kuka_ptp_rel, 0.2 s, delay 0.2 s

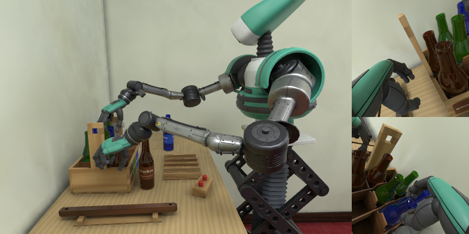R joints 68 20 -51 71 55 -61 0, 663 -41 974, 11 9 -99, 80 58 14, 36, tips 15 21 124, 24 72 125, 6 72 125, -10 40 61, -22 39 56. L joints 49 49 -50 99 36 -52 50, 611 192 914, 21 -19 -96, -98 -1 -21, 42, tips 15 -18 124, 24 -75 125, 6 -75 126, -10 -40 66, -21 -39 60. Torso joints 275. Base. Camera 418 922 1238, -3 -98 -21, -100 4 -1

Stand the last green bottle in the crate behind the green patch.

R: PTP_REL {A1 3.06, A2 0.52, A3 1.25, A4 0.95, A5 -0.86, A6 -3.86, A7 3.41}
R: GRIP(40.0)
R: SET_thumb({thumb_x 0.0, thumb_y -3.4, thumb_z 0.0})
R: SET_index({index_x 0.0, index_y 2.9, index_z 0.0})
R: SET_middle({middle_x 0.0, middle_y 2.4, middle_z 0.0})
R: SET_ring({ring_x 0.0, ring_y 0.0, ring_z 0.9})
L: PTP_REL {A1 0.00, A2 0.00, A3 0.00, A4 0.05, A5 -0.04, A6 -0.04, A7 0.04}
L: GRIP(42.3)
